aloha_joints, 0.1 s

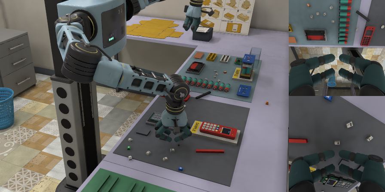R joints 92 55 -114 99 94 -65 -163, 460 -241 836, -5 11 -99, -91 -42 0, 7, tips 19 -12 109, 19 12 109, -19 12 109, -19 -12 109. L joints 112 83 -95 122 -75 108 -49, 350 338 1050, -12 0 -99, 0 -100 0, 7, tips 19 12 109, 19 -12 109, -19 -12 109, -19 12 109. Torso joints 690. Base. Camera 713 -1099 1492, -34 81 -48, 92 39 0
[1.949, 1.451, -1.659, 2.125, -1.301, 1.878, -0.858, 0.07, 0.019, 0.012, 0.109, 0.019, -0.012, 0.109, -0.019, -0.012, 0.109, -0.019, 0.012, 0.109, 1.600, 0.956, -1.985, 1.735, 1.648, -1.139, -2.840, 0.07, 0.019, -0.012, 0.109, 0.019, 0.012, 0.109, -0.019, 0.012, 0.109, -0.019, -0.012, 0.109, 0.690, 0.000, 0.000, 0.000]

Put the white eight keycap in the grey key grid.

[1.948, 1.450, -1.659, 2.124, -1.301, 1.878, -0.858, 0.07, 0.019, 0.012, 0.109, 0.019, -0.012, 0.109, -0.019, -0.012, 0.109, -0.019, 0.012, 0.109, 1.577, 0.949, -1.992, 1.716, 1.639, -1.116, -2.841, 0.07, 0.019, -0.012, 0.109, 0.019, 0.012, 0.109, -0.019, 0.012, 0.109, -0.019, -0.012, 0.109, 0.690, 0.000, 0.000, 0.000]
